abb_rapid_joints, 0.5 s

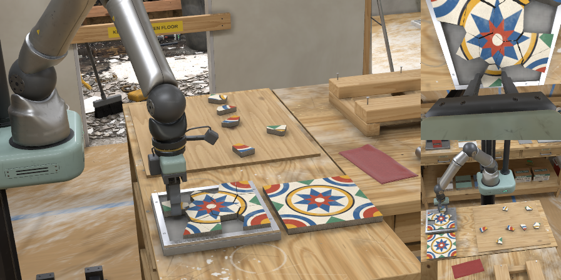R joints 42 36 -18 105 16 42 -70, 326 -419 44, 0 0 -100, 2 -100 0, 46. Torso joints 536. Base. Camera 200 -1729 723, 15 91 -38, 98 -18 -5
MoveAbsJ [41.5,35.9,-18.3,105.2,16.0,41.7,-69.9], vmax, fine, tool0;
g_MoveTo 46.0;
Set_torso [536.0];
Set_base [0.0,0.0,0.0];

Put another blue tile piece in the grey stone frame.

MoveAbsJ [41.9,36.5,-18.1,105.2,16.2,41.1,-70.2], vmax, fine, tool0;
g_MoveTo 34.2;
Set_base [0.0,-0.1,0.0];
